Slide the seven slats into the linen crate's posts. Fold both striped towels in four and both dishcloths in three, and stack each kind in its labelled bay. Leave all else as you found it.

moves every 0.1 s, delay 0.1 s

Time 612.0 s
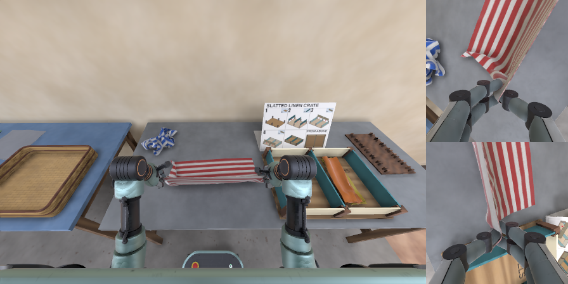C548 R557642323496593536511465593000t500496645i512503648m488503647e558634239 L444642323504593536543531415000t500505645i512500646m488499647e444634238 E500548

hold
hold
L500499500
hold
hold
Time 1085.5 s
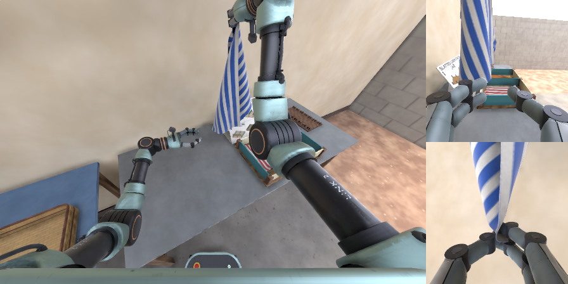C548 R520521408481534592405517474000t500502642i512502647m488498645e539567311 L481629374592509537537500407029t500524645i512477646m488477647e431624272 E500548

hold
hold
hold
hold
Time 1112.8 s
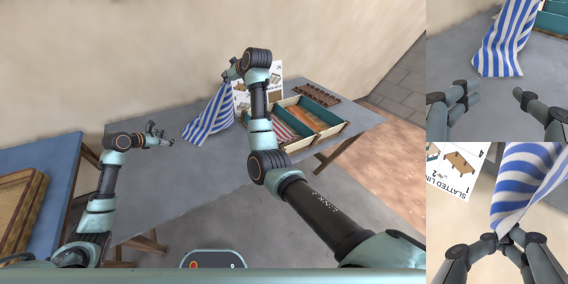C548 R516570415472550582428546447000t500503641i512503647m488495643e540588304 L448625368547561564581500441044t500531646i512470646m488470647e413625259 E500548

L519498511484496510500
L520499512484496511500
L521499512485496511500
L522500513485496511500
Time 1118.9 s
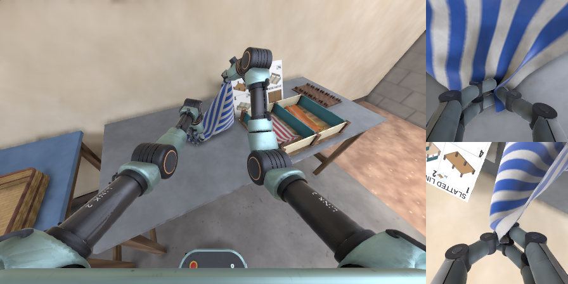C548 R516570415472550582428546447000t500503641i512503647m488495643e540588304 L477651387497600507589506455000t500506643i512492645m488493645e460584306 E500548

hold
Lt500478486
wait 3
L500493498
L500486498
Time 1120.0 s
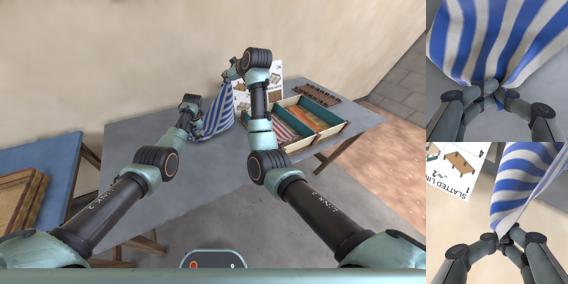C548 R516569415472550582428546447000t500503641i512503647m488495643e540588304 L477643387498600507589505455000t500505643i512494645m488494645e461585305 E500548

L500488499
hold
hold
hold
hold
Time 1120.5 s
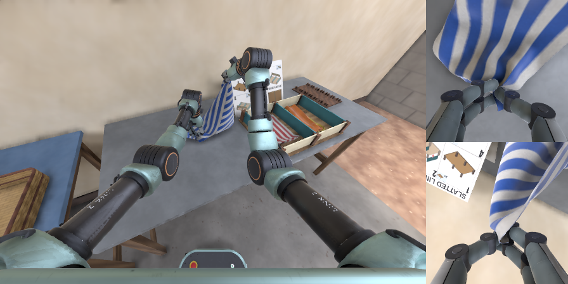C548 R516570415472550582428546447000t500503641i512503647m488495643e540588304 L477640387497600507589505455000t500505643i512494645m488494645e461585305 E500548

hold
hold
hold
hold
hold
Lm500520490
hold
hold
hold
hold
Lt500477486
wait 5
R500498499 L500498499
R500495499e500495500 L500495499e500493501
R500489499e500490500 L500489499e500487501
R500483498e500484500 L500483499e500482501
R500479498e500480500 L500479498e500479501
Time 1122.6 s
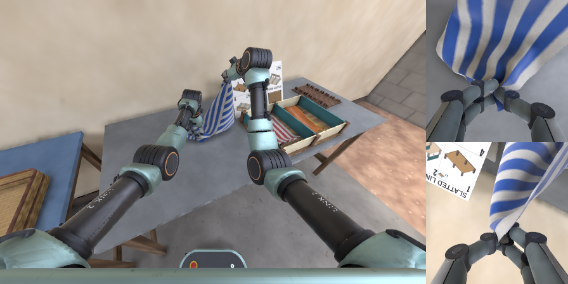C548 R516570415472550582428546447000t500503641i512503647m488495643e540588304 L477640387497600507589505455000t500505643i512494645m488494645e461585305 E500548

R500474499e500476501 L500475498e500476501
R500471499e500473502 L500471498e500475501
R500472499e500474502 L500472499e500475501
R500475498e500476501 L500475499e500476501
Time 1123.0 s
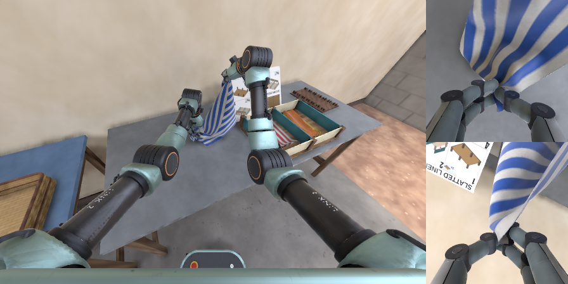C548 R516568415472550582428546447000t500503641i512503647m488495643e540588304 L477639387497600507589505455000t500505643i512494645m488494645e461585305 E500548

R500477498e500478500 L500478498e500476501
R500477499e500478500 L500478498e500476501
R500477499e500477500 L499478499e500475501
R500476499e500476501 L499476499e500475501
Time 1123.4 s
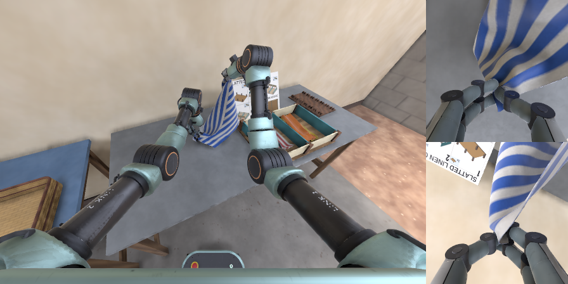C548 R516568415472550582428546447000t500503641i512503647m488495643e540588304 L477638387497600507589505455000t500505643i512494645m488494645e461585305 E500548

R500476499e500477501 L500475499e500475501
R500476499e500477501 L500476498e500476501
R500476498e500477500 L500477498e500476501
R500476498e500477500 L500477498e500475501
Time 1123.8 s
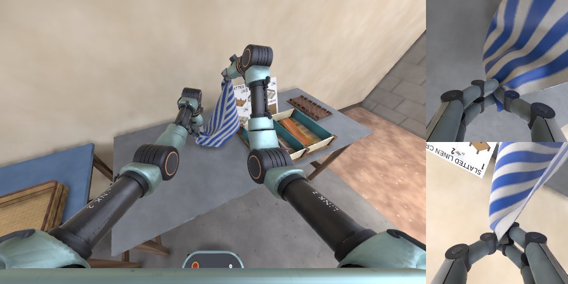C548 R516568415472550582428546447000t500503641i512503647m488495643e540587304 L477638387497600507589505455000t500505643i512494645m488494645e461584305 E500548

R500476498e500476501 L500475499e500474501
R500477499e500477500 L500476499e500475501
R500477499e500477500 L500477499e500475501
R500479499e500478500 L500479498e499476501
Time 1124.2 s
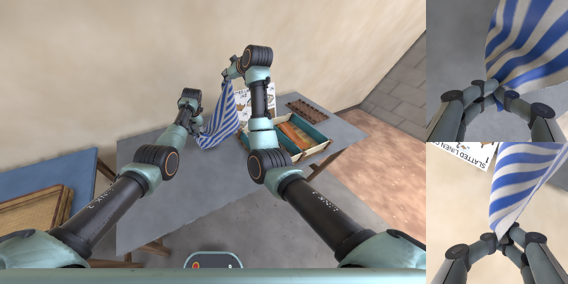C548 R516568415472550582428546447000t500503641i512503647m488495643e540588304 L477638387497600507589505455000t500505643i512494645m488494645e461584305 E500548

R500483498e500482499 L499484498e499478501
R500488498e500488499 L499489498e499485502
hold
hold
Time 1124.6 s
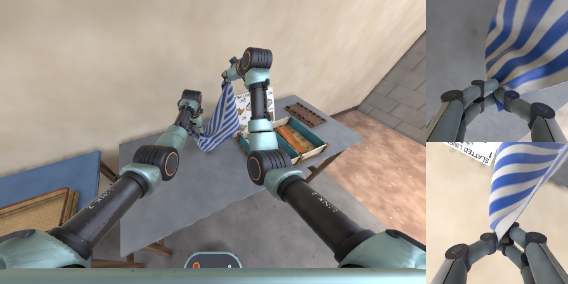C548 R516570415472550582428546447000t500503641i512503647m488495643e540589304 L477640387497600507589505455000t500505643i512494645m488494645e461585305 E500548

hold
hold
L500498498500500500500
L500498498
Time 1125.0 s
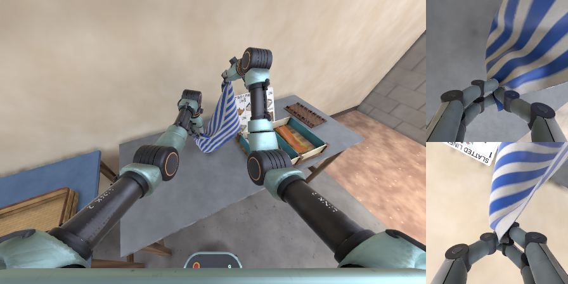C548 R516570414472550582428546447000t500503641i512503647m488495643e540589304 L477640387497600507589505455000t500505643i512494645m488494645e461585305 E500548

hold
hold
L500499499
hold
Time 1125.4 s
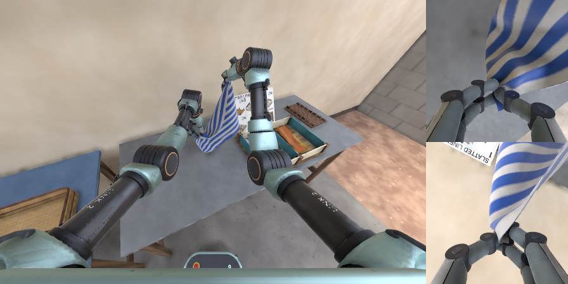C548 R516570414472550582428546447000t500503641i512503647m488495643e540589304 L477640387497600507589505455000t500505643i512494645m488494645e461585305 E500548

hold
hold
hold
hold
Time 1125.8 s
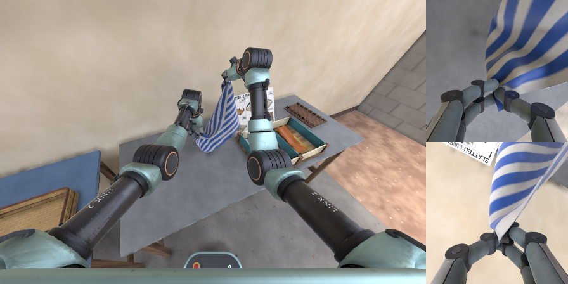C548 R516569414472550582428546447000t500503641i512503647m488495643e540589304 L477640387497600507589505455000t500505643i512494645m488494645e461584305 E500548

hold
hold
hold
hold
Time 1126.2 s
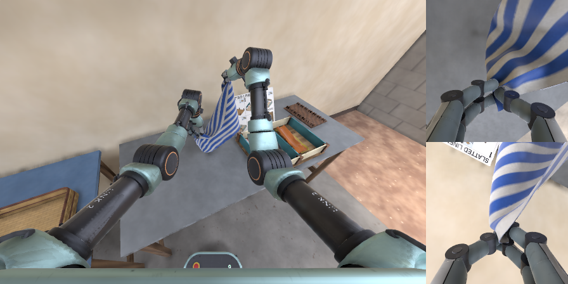C548 R516570414472550582428546447000t500503641i512503647m488495643e540589304 L477640387497600507589505455000t500505643i512494645m488494645e461584305 E500548

hold
hold
hold
hold
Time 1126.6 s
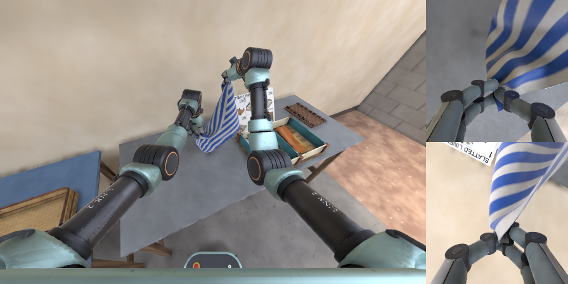C548 R516570414472550582428546447000t500503641i512503647m488495643e540589304 L477640387497600507589505455000t500505643i512494645m488494645e461584305 E500548

hold
hold
hold
hold
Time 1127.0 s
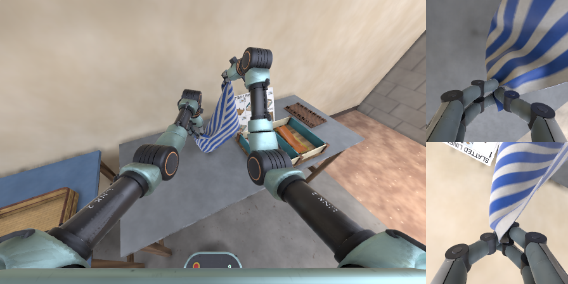C548 R516569414472550582428546447000t500503641i512503647m488495643e540589304 L477640387497600507589505455000t500505643i512494645m488494645e461584305 E500548

R501500498499501502500 L498497498501501500500
R503501496498503504500 L496495498502502500500
R506502494497506506500 L494492498503504501500
R509503492496507508500 L492490497503506501500
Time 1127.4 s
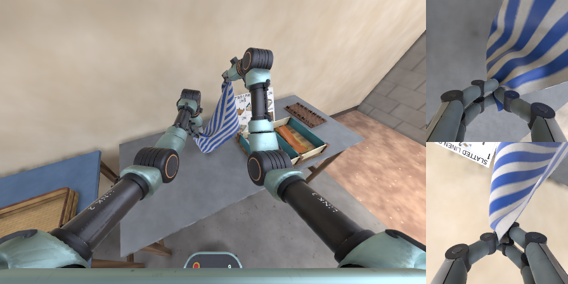C548 R517570414472550582425542449000t500503641i512503647m488495643e540589303 L476639387498600508588506453000t500505643i512494645m488494645e461587304 E500548

R511504490494509511500 L490487497504508501500
R512505489494511512500 L488487496505509501500
R513507488493512513500 L488486496506509501500
R513507488493512514500 L487486495506509501500
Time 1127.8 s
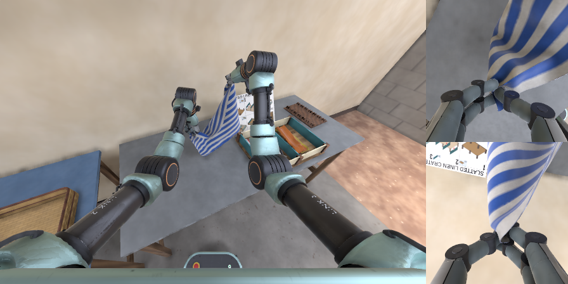C548 R522573410475553581413525458000t500503641i512503647m488495643e541592302 L472634386498599515582511444000t500505643i512494645m488494645e461593301 E500548

R513506488493511513500 L488486495505509501500i500518490
R513507487493511513500 L488486495505509501500
R512507487494512513500 L489486495505509501500
R512508486494512513500 L488487494506509502500
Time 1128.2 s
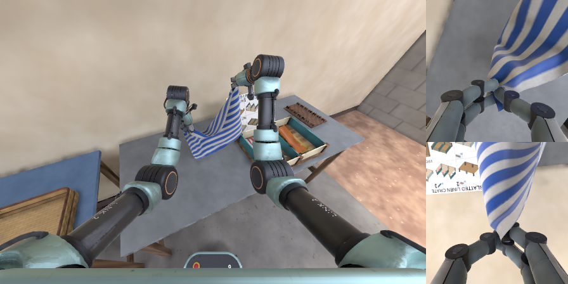C548 R528576405478556580404503471000t500502641i512504647m488496644e543596300 L467628385499597524574517434000t500505643i512494645m488494645e459599298 E500548

R512508485494512513500 L488487493506509503500
R513509485494513513500 L489487492506508504500
R513510485494513513500 L490486492506508504500
R513510485495513512500 L490487492506509503500
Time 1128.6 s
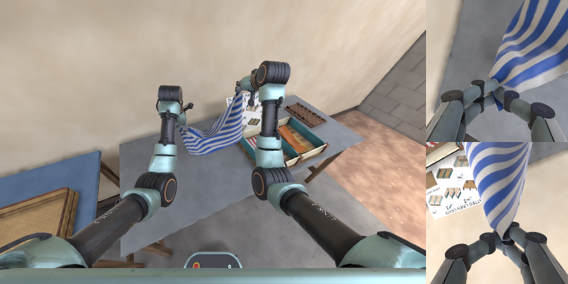C548 R533580400482559578402482491000t500502642i512504647m488497645e545601298 L462622383498595533564526427000t500505643i512494645m488494645e458604294 E500548

R513510484495513512500 L489487492506509503500
R513510484494513513500 L488487492506508504500
R512510484494513513500 L489488492506508504500
R512510484494513512500 L489488492506508504500
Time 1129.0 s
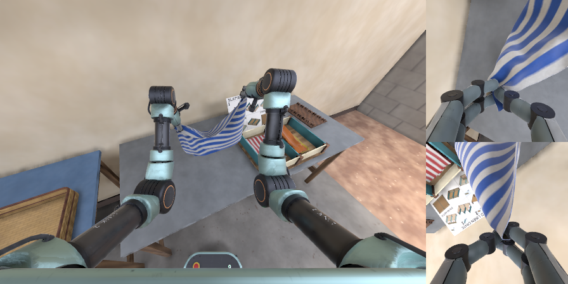C548 R539585393485562577407465511000t500502642i512504647m488497645e547605294 L457617380498591541553536423000t500505643i512494645m488494645e457608291 E500548

R511510483495513512500 L490489491506508504500
R509508483495513513500 L490489492506508504500
R508508484495513513500t500521485 L490490492506508504500
R507508485495513512500 L490490492506508504500
